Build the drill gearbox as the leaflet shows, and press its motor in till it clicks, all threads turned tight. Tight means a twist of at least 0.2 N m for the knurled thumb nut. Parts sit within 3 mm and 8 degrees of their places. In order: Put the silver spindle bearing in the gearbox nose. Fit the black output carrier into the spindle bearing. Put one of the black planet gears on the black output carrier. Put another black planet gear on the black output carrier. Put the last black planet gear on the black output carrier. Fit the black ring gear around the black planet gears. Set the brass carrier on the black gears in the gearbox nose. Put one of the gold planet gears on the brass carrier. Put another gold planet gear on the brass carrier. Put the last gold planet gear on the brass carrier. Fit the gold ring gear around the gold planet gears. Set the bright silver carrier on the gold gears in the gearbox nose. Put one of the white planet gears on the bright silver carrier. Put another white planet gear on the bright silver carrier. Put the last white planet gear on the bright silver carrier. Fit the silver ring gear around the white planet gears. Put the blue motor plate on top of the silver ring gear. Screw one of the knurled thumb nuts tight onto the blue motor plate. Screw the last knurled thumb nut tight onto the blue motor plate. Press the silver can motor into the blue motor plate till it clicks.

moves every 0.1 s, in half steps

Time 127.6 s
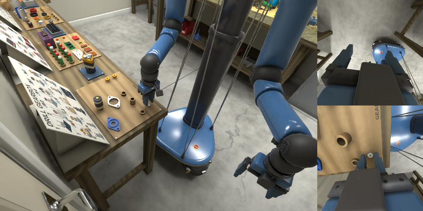C548 R500663399500600500574500568027e527597474 L588641297500600500421500561094e605592375

R500524500
R500516500
R500508500
hold
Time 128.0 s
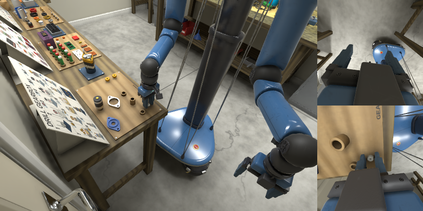C548 R500667399500600500574500568027e527597474 L588641297500600500421500561094e605592375

hold
R500498500498500499479
hold
hold
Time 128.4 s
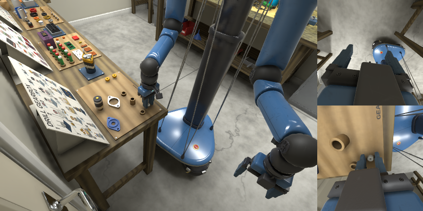C548 R500667399500600499574500568026e527597474 L588641297500600500421500561094e605592375

hold
hold
hold
R499496502
